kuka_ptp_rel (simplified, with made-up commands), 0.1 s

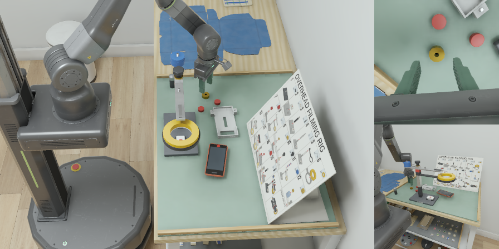R joints -24 52 91 0 38 -123, 530 140 69, 0 0 -100, -54 -84 0, 49. Torso joints 483. Base. Camera 411 -1125 1285, 2 66 -75, 100 -4 -1

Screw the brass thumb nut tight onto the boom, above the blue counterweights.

PTP_REL {A1 0.11, A2 1.35, A3 -0.10, A4 0.00, A5 -1.26, A6 -0.10}
